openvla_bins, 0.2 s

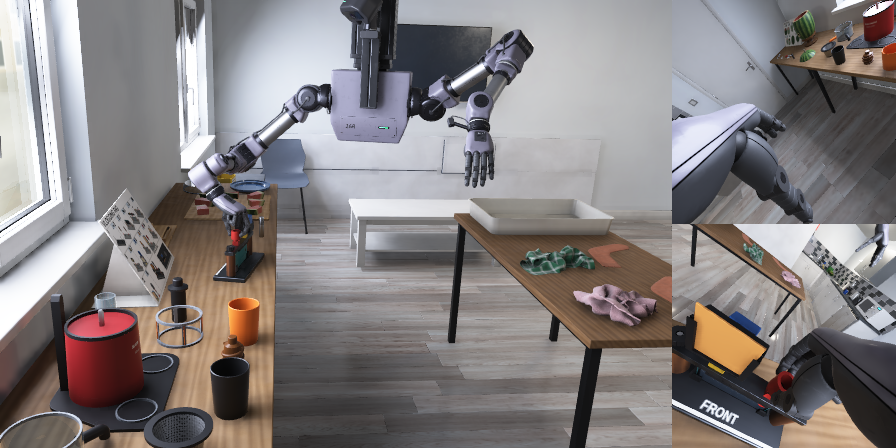R -339 28 2000, 0 96 28, 99 5 -16, 24, tips 13 27 124, 22 64 126, 5 67 125, -12 42 56, -28 40 51. L 387 -132 1698, -3 96 28, 16 -27 95, 96, tips 15 12 123, 26 -105 124, 5 -106 125, -16 -106 122, -40 -102 103. Base. Camera 743, 3 -96 -28

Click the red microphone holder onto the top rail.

128 128 128 128 128 128 63 127 115 131 129 134 130 128 134 130 128 128 128 128 128 128 128 128 128 128 128 128 255 128 128 128 128 128 128 128 128 128 128 128 128 128 128 128 128 128 128
